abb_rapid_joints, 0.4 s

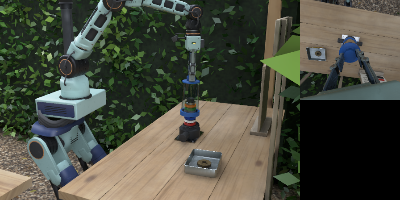R joints 5 33 39 80 -21 75 -165, 536 187 1059, -1 -1 -100, -33 94 0, 42. Torso joints 336. Base. Camera 877 -1241 1344, -34 90 -26, 93 35 -1
MoveAbsJ [5.4,32.6,39.1,79.9,-20.5,75.3,-164.7], vmax, fine, tool0;
g_MoveTo 42.2;
Set_torso [336.0];
Set_base [0.0,0.0,0.0];

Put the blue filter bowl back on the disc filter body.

MoveAbsJ [6.5,35.7,39.9,85.0,-23.3,68.7,-171.3], vmax, fine, tool0;
g_MoveTo 33.1;
Set_base [-0.1,0.0,0.0];
